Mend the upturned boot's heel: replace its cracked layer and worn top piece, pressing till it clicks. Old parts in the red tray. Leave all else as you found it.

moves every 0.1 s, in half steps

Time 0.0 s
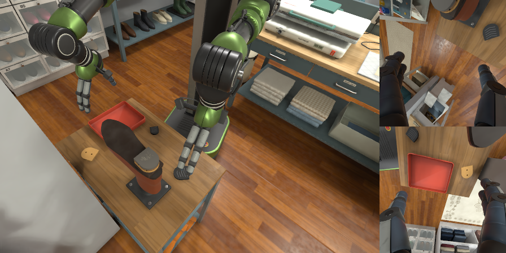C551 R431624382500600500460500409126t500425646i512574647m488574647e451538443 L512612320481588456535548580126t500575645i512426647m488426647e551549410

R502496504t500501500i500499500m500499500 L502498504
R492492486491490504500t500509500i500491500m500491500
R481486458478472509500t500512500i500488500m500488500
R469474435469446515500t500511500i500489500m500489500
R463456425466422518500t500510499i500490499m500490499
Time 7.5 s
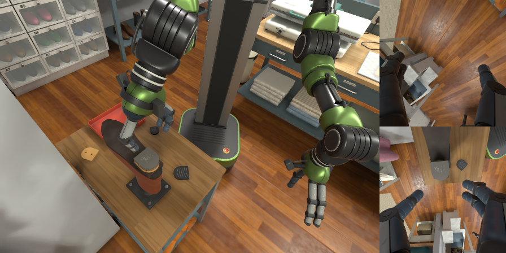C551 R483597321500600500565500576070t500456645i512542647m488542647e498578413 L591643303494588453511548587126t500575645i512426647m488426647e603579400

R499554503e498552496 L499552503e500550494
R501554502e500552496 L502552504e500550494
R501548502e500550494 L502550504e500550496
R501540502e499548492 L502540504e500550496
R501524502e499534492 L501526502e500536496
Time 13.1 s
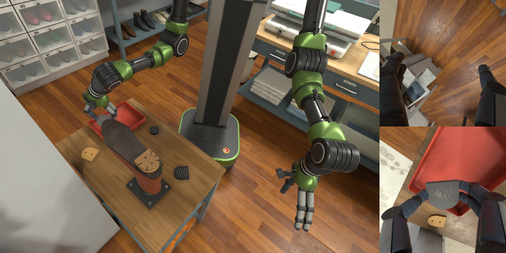C551 R419671394500600500600500500049t500467644i512533646m488533646e490616463 L591655303494588453511548587126t500575645i512426647m488426647e603593400

hold
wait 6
R502498499
hold
hold
R501498502
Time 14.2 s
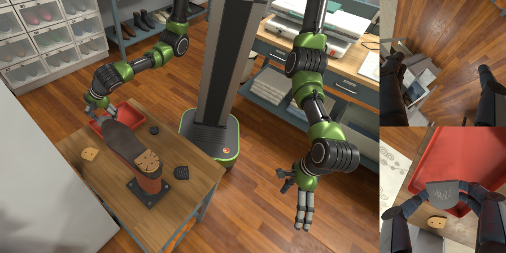C551 R419671394499600500600501500049t500467644i512533646m488533646e491616463 L591655303494588453511548587126t500575645i512426647m488426647e603593400

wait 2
R503520503
R508538503499500498500
R508550503
R508546503
R503532503
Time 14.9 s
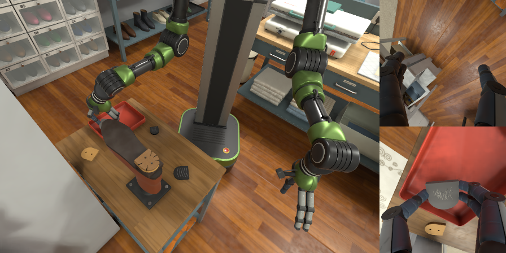C551 R420678394500600500600500500049t500467644i512533646m488533646e491616463 L591655303494588453511548587126t500575645i512426647m488426647e603593400

hold
R501504502
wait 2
Rt500517496i500485497m500485497
R501500502t500499500i500499500m500499500
Rt500499500i500501500m500501500
R501496502t500498500i500503500m500503500
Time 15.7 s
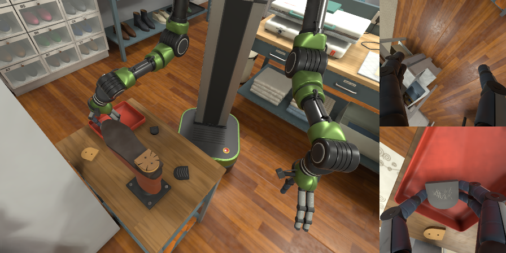C551 R420680395500600500600500500053t500465645i512534647m488535647e491616463 L591655303494588453511548587126t500575645i512426647m488426647e603593400

R501476502t500498500i500504500m500504500
R502450499t500493500i500508500m500507500
R509426494500498500500t500493501i500506500
R515410485500494500500
R528392467500486500500
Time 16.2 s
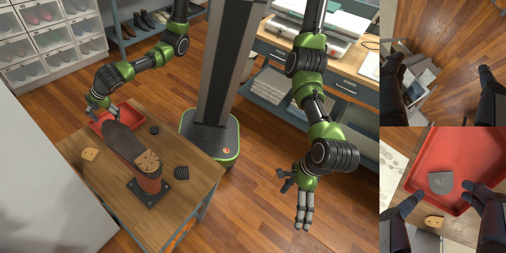C551 R422669393500600499600500502067t500458645i512541647m488542647e491616463 L591655303494588453511548587126t500575645i512426647m488426647e603593400

R540374451502478499500
R550362438502472499500
R557356433502470499500
R558354431499468498500
R558354431499468498500
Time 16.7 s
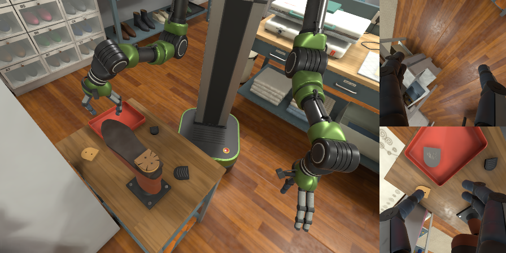C551 R432641380500600500598500521068t500457646i512542647m488542647e490614457 L591655303494588453511548587126t500575645i512426647m488426647e603592400

R558352431499468498500
R560352430500468500500
R561356428500466500500
R567364421500466500500
R577386408499464498500
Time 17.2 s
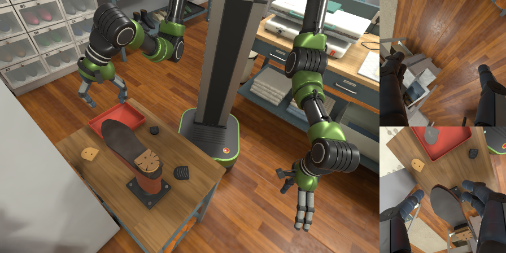C551 R444613365500600500591500542068t500457646i512542647m488542647e486609440 L591655303494588453511548587126t500575645i512426647m488426647e603593400

R589412395499462498500
R597452383499460498500
R601490377500462500500
R603526376500464500500
R602550379500466500500
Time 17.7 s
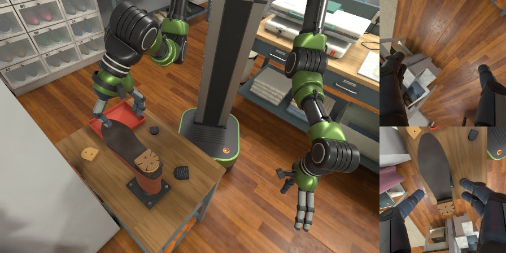C551 R463608341500600501576499565068t500457646i512542647m488542647e490600424 L591655303494588453511548587126t500575645i512426647m488426647e603593400

R596562385499468498500
R589566395497472499500
R567568421497478499500
R544568450
R521560476
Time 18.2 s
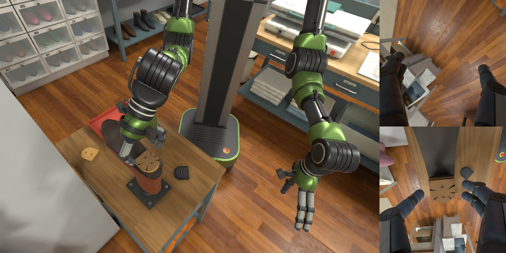C551 R478621324500600501565499576068t500457646i512542647m488542647e496596417 L591656303494588453511548587126t500575645i512426647m488426647e603593400

R508550493497498499500
R501534502
hold
hold
hold
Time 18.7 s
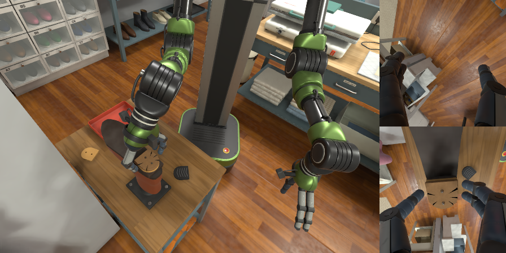C551 R478626323500600501565499576068t500457646i512542647m488542647e497597419 L591655303494588453511548587126t500575645i512426647m488426647e603593400

R501500502
hold
Rt500504500i500496500m500496500
R499498503t500512500i500488500m500488500
R499498503498498501500t500512500i500488500m500488500
Rt500512500i500488500m500488500
R501498502t500505498i500497499m500497499
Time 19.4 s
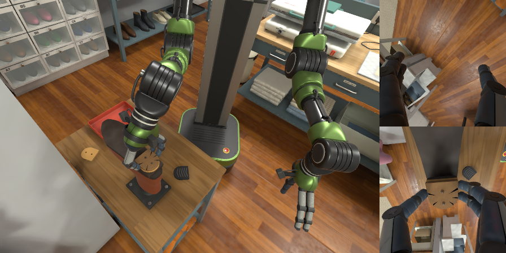C551 R478627323500600500564500577051t500465646i512533647m488534647e497598419 L591655303494588453511548587126t500575645i512426647m488426647e603593400

Rt500518495i500488497m500488497
Rt500530488i500478493m500478493
Rt500532488i500475493m500475493
R501496502t500534487i500472492m500472492
R501488502t500532488
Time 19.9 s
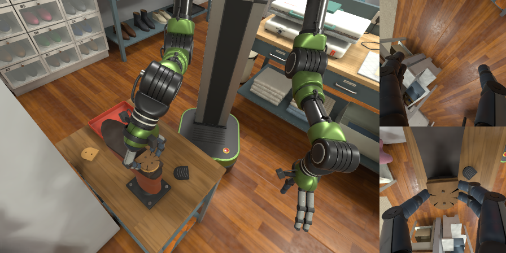C551 R478627323500600500564500577047t500469644i512533646m488533646e497598419 L591656303494588453511548587126t500575645i512426647m488426647e603593400

R502476504
R502462504
R499452509500502500500
R487448536500514500500
R472450568500528500500
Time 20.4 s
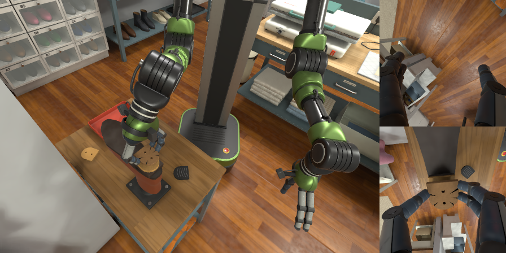C551 R478620324500600500565500576047t500469644i512532646m488533646e496597418 L591656303494588453511548587126t500575645i512426647m488426647e603593400

R455456607500542500500
R445462635500554500500
R437470653502562499500
R434480661503566501500
R434500661503570501500
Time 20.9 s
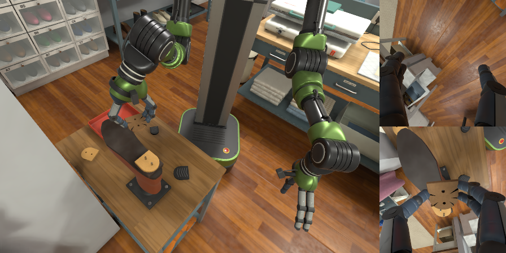C551 R467613349500600499588500548047t500469644i512532646m488533646e494605430 L591655303494588453511548587126t500575645i512426647m488426647e603593400

R437524658501570502500
R440552650499572503500
R443578642499570503500
R448600631501570502500
R450616622502568499500
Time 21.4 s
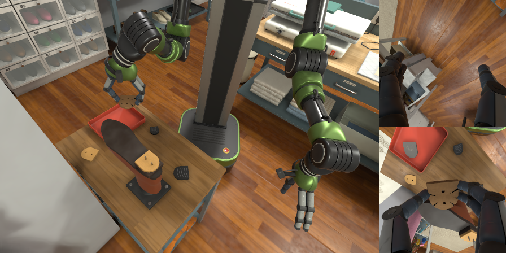C551 R455623378499600498600501502047t500469644i512532646m488533646e494613450 L591655303494588453511548587126t500575645i512426647m488426647e603593400

R454624614504568498500
R456628609504566498500
R458630608504566498500
R458630608502564499500
R461630600502562499500
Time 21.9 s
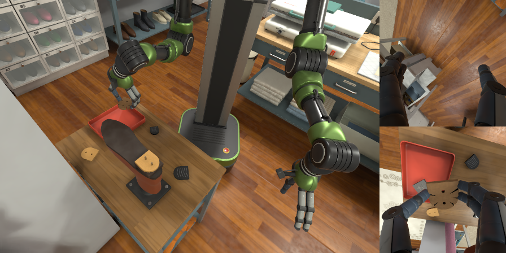C551 R445649400500600500590500457047t500469644i512532646m488533646e497617467 L591655303494588453511548587126t500575645i512426647m488426647e603593400

R465626590500554500500
R476610564501538502500
R487588538
R496556517
hold
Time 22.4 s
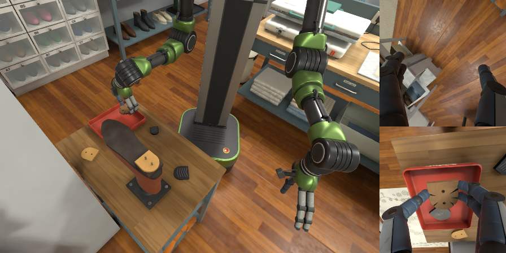C551 R440670411500600500577500436047t500469644i512532646m488533646e500617474 L591655303494588453511548587126t500575645i512426647m488426647e603592400

hold
hold
hold
R500518500
R498538501
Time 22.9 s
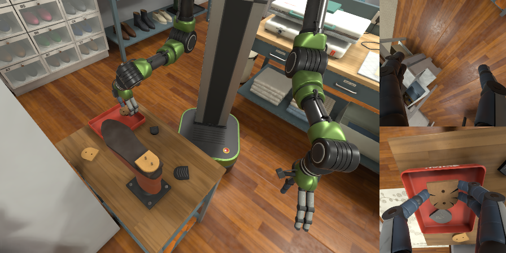C551 R440673412500600500577500436047t500469644i512532646m488533646e500617474 L591655303494588453511548587126t500575645i512426647m488426647e603592400

R498550501497500499500
R498546501
R501532502
R501516502500500500500
hold
